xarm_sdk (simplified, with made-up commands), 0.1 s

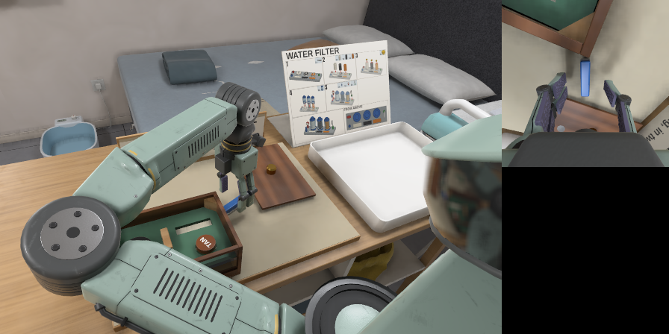R 633 -110 912, 0 0 -100, 99 16 0, 64. Base. Camera 201 199 1458, 59 -48 -65, -59 -81 6
arm.set_servo_cartesian([632.6, -110.2, 911.6, -180.0, 0.2, 99.4])
arm.set_gripper_position(456)
base.move(0.0, 0.0, 0.0)

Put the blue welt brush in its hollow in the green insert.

arm.set_servo_cartesian([632.6, -109.2, 897.5, -180.3, -0.1, 99.4])
arm.set_gripper_position(243)
base.move(-0.1, 0.1, 0.0)
